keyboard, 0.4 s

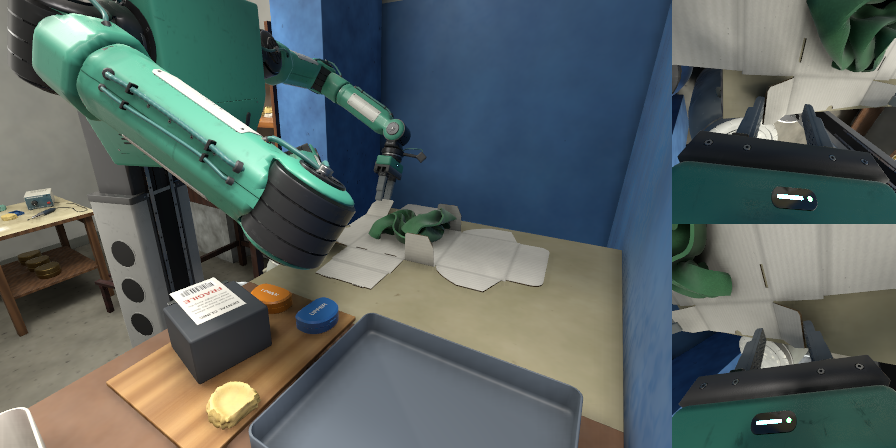R -26 345 827, 25 89 38, -49 46 -74, 50. L 134 346 1082, -24 89 -39, -47 -46 -75, 50. Base. Camera 396, -1 37 93, 100 3 0

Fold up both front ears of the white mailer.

R> d20 r19 w29 i3 l2 x1 L> a18 r20 s30 k3 j2 x1
